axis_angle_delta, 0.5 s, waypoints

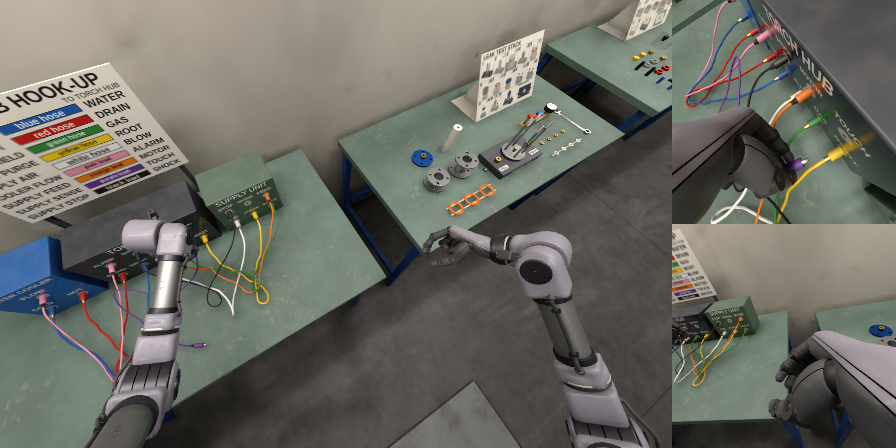R 421 -242 279, -29 63 -72, 95 27 -15, 23, tips 15 28 125, 22 66 125, 5 66 125, -11 40 66, -27 38 59. L 486 460 130, 36 -36 -86, 44 -75 50, 7, tips 15 -35 124, 21 -58 126, 5 -57 125, -12 -43 56, -28 -40 50. Base. Head 0 64. Camera 222 0 874, 44 0 -90, 0 -100 0

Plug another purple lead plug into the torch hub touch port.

right position: 0.1 0.0 0.0; gripper: 2.3; thumb: 0.0 0.0 0.0; index: 0.0 0.0 0.0; middle: 0.0 0.0 0.0; ring: 0.0 0.0 0.0; little: 0.0 0.0 0.0
left position: 3.9 2.3 0.4; rotation: -0.17 0.32 0.93 2.5; gripper: 0.0; thumb: 0.2 -1.3 -0.4; index: -0.1 0.9 -0.3; middle: 0.0 0.5 -0.3; ring: 0.0 0.0 0.0; little: 0.0 0.0 0.0
base: 0.0 0.0 0.0
head: 0.1 0.0
